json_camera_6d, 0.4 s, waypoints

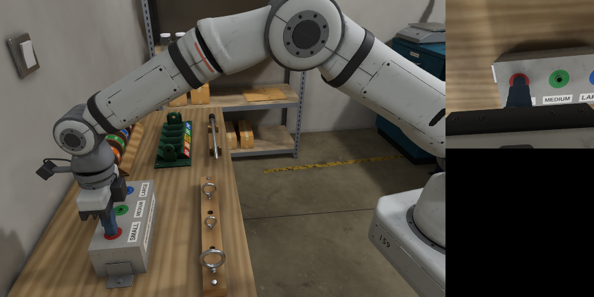R -226 161 615, 3 86 50, -8 -50 86, 0. Base. Camera 535, -4 -86 -50
{"arm": {"position": [-0.226, 0.161, 0.615], "rotation": [-0.997, 0.060, -0.054, -0.077, -0.500, 0.863], "gripper": 0.000}, "base": [0.000, 0.000, 0.000]}

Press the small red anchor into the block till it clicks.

{"arm": {"position": [-0.225, 0.167, 0.618], "rotation": [-0.996, 0.070, -0.048, -0.077, -0.500, 0.863], "gripper": 0.000}, "base": [0.000, 0.000, 0.000]}
